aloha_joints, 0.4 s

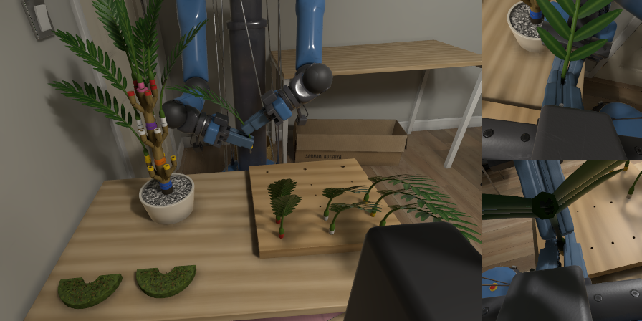R joints 9 14 91 67 -96 -76, 548 -86 855, 16 90 -41, 99 -17 0, 10. L joints -14 24 90 55 -93 -63, 548 -88 900, -2 -84 -55, -100 2 0, 4. Torso joints 578. Base. Camera 1266 -165 1264, -84 6 -55, 11 99 -6
[-0.244, 0.422, 1.570, 0.956, -1.629, -1.098, 0.04, 0.164, 0.241, 1.594, 1.164, -1.670, -1.325, 0.11, 0.578, 0.000, 0.000, 0.000]

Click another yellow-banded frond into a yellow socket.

[-0.244, 0.426, 1.563, 0.959, -1.634, -1.105, 0.19, 0.163, 0.242, 1.592, 1.164, -1.669, -1.325, 0.00, 0.578, 0.000, 0.000, 0.000]
